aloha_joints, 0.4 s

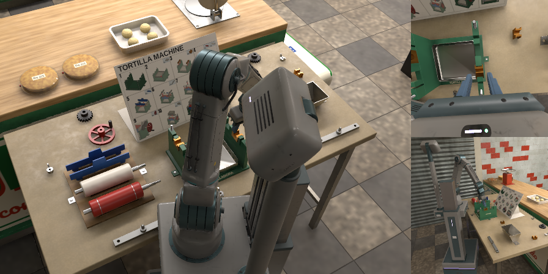R joints 103 15 -23 126 28 37 -78, -131 -361 993, 8 -20 -98, -93 -36 -1, 35. Torso joints 545. Base. Camera 159 596 2103, -11 -64 -76, -99 13 4
[1.790, 0.257, -0.406, 2.206, 0.482, 0.638, -1.358, 0.32, 0.545, 0.000, 0.000, 0.000]

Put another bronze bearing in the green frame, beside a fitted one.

[1.771, 0.226, -0.423, 2.189, 0.440, 0.680, -1.314, 0.32, 0.545, 0.000, 0.000, 0.000]
